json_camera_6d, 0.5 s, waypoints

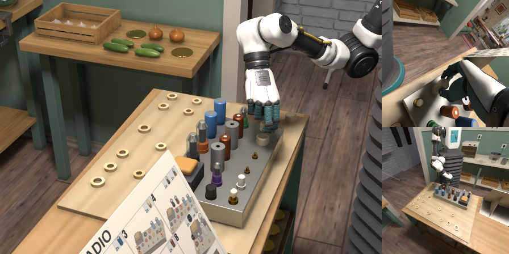R 186 -8 1427, 1 85 53, 14 52 -84, 23, tips 15 28 124, 25 66 125, 6 65 125, -10 41 56, -22 42 51. Base. Camera 882, 0 -85 -53
{"arm": {"position": [0.186, -0.008, 1.427], "rotation": [0.990, -0.082, 0.118, 0.143, 0.522, -0.841], "gripper": 0.023, "thumb": [0.015, 0.028, 0.124], "index": [0.025, 0.066, 0.125], "middle": [0.006, 0.065, 0.125], "ring": [-0.010, 0.041, 0.056], "little": [-0.022, 0.042, 0.051]}, "base": [0.000, 0.000, 0.000]}

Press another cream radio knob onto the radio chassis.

{"arm": {"position": [0.157, 0.035, 1.392], "rotation": [0.995, -0.055, 0.077, 0.095, 0.532, -0.841], "gripper": 0.009, "thumb": [0.018, 0.045, 0.119], "index": [0.023, 0.056, 0.123], "middle": [0.006, 0.057, 0.121], "ring": [-0.010, 0.042, 0.056], "little": [-0.021, 0.041, 0.051]}, "base": [0.000, 0.000, 0.000]}
